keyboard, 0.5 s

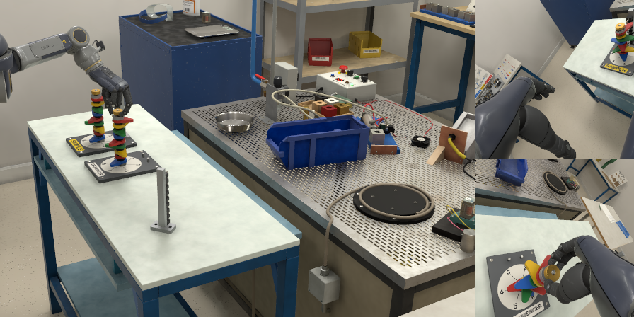R -350 696 1865, 0 100 -1, 96 0 -28, 21, tips 15 30 124, 24 67 125, 5 66 125, -10 39 61, -21 39 54. L -728 544 1795, 0 100 0, 5 0 -100, 96, tips 15 12 123, 21 -106 124, 4 -106 125, -13 -107 122, -28 -104 102. Base. Camera 886, 1 41 91, 100 -2 0

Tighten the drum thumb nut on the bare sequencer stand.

R> w1 e43 x15 ring 0 2 -3 little 0 1 -2 L> d1
